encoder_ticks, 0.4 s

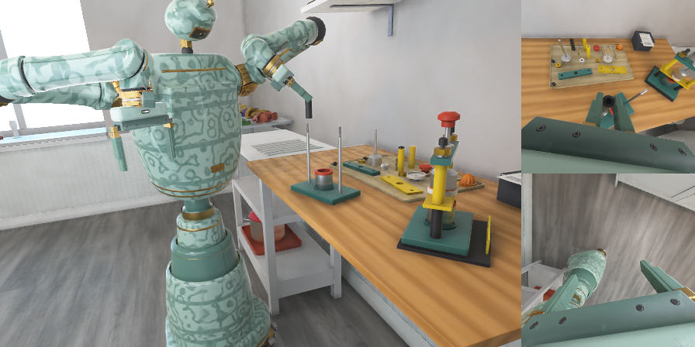R joints 135 81 -118 134 -116 113 -165, 326 -335 1080, 1 0 -100, 0 -100 0, 110. L joints 128 26 -101 130 135 -138 8, 419 160 1170, 57 43 -70, 61 -79 1, 19. Torso joints 351. Base. Camera 1019 -691 1241, -67 69 -28, 73 68 -7
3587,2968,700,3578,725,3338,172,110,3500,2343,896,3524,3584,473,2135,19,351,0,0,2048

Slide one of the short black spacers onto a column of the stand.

3587,2968,700,3578,725,3338,172,110,3491,2321,890,3516,3575,481,2145,11,351,0,0,2048
